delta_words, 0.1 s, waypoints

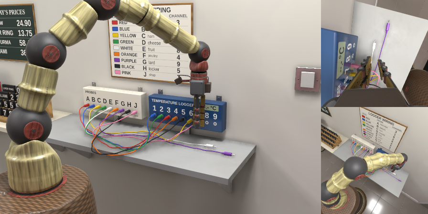R 137 447 1315, -1 100 1, -26 1 -97, 22. Base. Camera 549, -1 28 96, 100 3 0

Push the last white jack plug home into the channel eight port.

R right 38 down 50 near 6 tipnear 1 cw 11 B500500500
